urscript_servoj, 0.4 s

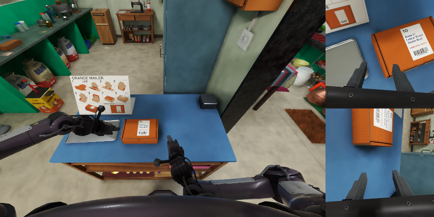R joints 27 35 -100 116 69 -52 -67, 405 -36 954, 81 17 -56, 55 11 83, 50. L joints 47 77 -72 113 -37 -19 87, 490 282 971, 48 -21 -85, -40 -92 0, 50. Torso joints 861. Base. Head 0 50. Camera 131 2 1567, 64 0 -77, 0 -100 0
servoj([0.4647, 0.6181, -1.7418, 2.0238, 1.1966, -0.9011, -1.1678]) # right
rq_move(139) # right
servoj([0.8210, 1.3396, -1.2638, 1.9736, -0.6456, -0.3389, 1.5230]) # left
rq_move(139) # left
set_torso([0.861])
set_base([0.000, 0.000, 0.0000])
set_head([-0.0015, 0.8720])

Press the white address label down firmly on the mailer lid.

halt
